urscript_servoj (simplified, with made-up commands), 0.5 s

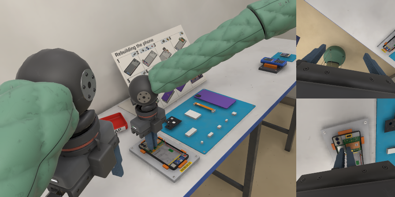R joints -46 134 28 95 119 -64 48, 809 -455 31, 0 0 -100, -38 -92 0, 8. L joints 109 17 -87 92 108 -98 77, 730 -108 242, 0 0 -100, 0 -100 0, 110. Torso joints 499. Camera 516 69 569, 41 -75 -51, -91 -40 -13
right: servoj([-0.8071, 2.3368, 0.4968, 1.6537, 2.0810, -1.1143, 0.8434])
right: rq_move(238)
left: servoj([1.8975, 0.2988, -1.5128, 1.6034, 1.8839, -1.7082, 1.3360])
left: rq_move(0)
set_torso([0.499])

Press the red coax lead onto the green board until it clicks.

right: servoj([-0.7141, 2.2624, 0.4527, 1.7248, 2.0471, -1.1476, 0.8419])
right: rq_move(235)
left: servoj([1.8984, 0.3000, -1.5120, 1.6056, 1.8844, -1.7082, 1.3372])
